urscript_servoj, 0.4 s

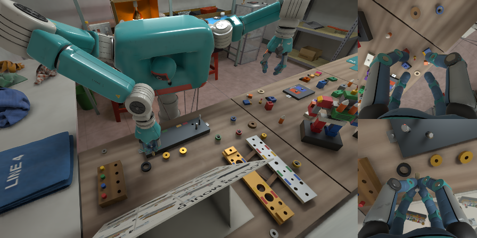R joints 116 47 -118 109 112 -53 30, 424 -155 102, -1 0 -100, 77 64 -1, 5, tips 0 -9 123, 9 0 123, 0 9 123, -9 0 123. L joints 72 104 -47 129 -63 96 -42, 307 379 257, -1 0 -100, 0 -100 0, 40, tips 0 26 123, 27 0 123, 0 -27 123, -27 0 123. Torso joints 383. Base. Camera 803 -151 576, -71 19 -68, 29 96 -3
servoj([2.0256, 0.8177, -2.0551, 1.9094, 1.9490, -0.9302, 0.5205]) # right
rq_move(246) # right
set_thumb([0.000, -0.009, 0.123]) # right
set_index([0.009, 0.000, 0.123]) # right
set_middle([0.000, 0.009, 0.123]) # right
set_ring([-0.009, 0.000, 0.123]) # right
servoj([1.2606, 1.8130, -0.8125, 2.2591, -1.1082, 1.6799, -0.7329]) # left
rq_move(175) # left
set_thumb([0.000, 0.026, 0.123]) # left
set_index([0.027, 0.000, 0.123]) # left
set_middle([0.000, -0.027, 0.123]) # left
set_ring([-0.027, 0.000, 0.123]) # left
set_torso([0.383])
set_base([0.000, 0.000, 0.0000])

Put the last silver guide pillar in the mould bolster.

servoj([2.1036, 0.6101, -1.9989, 1.9690, 1.9645, -0.8725, 0.7908]) # right
rq_move(255) # right
set_thumb([0.000, 0.001, 0.117]) # right
set_index([-0.008, 0.000, 0.113]) # right
set_middle([0.000, -0.009, 0.113]) # right
set_ring([0.008, 0.000, 0.113]) # right
servoj([1.2594, 1.8134, -0.8132, 2.2596, -1.1091, 1.6780, -0.7334]) # left
set_thumb([0.000, 0.027, 0.124]) # left
set_index([0.027, 0.000, 0.124]) # left
set_middle([0.000, -0.027, 0.124]) # left
set_ring([-0.027, 0.000, 0.124]) # left
set_base([0.000, 0.000, 0.0004])
